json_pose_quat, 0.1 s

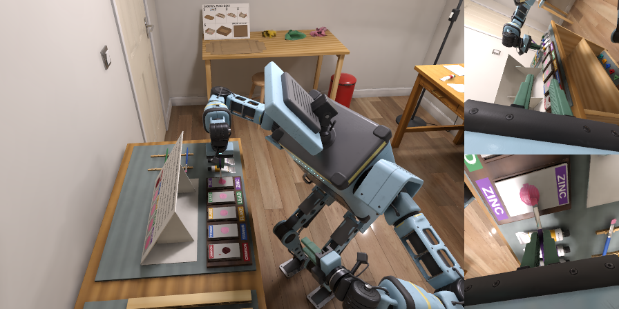R 373 -328 85, -9 -16 -98, 87 -49 0, 8. L 416 231 192, -13 -97 -21, -12 22 -97, 28. Base. Camera 887 565 972, -42 -65 -63, -83 55 -1
{"right": {"position": [0.373, -0.328, 0.085], "rotation": [0.049, 0.859, 0.503, -0.080], "gripper": 0.008}, "left": {"position": [0.416, 0.231, 0.192], "rotation": [0.090, 0.005, -0.777, 0.623], "gripper": 0.028}, "base": [0.000, 0.000, 0.000]}

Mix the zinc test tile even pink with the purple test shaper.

{"right": {"position": [0.365, -0.328, 0.085], "gripper": 0.007}}
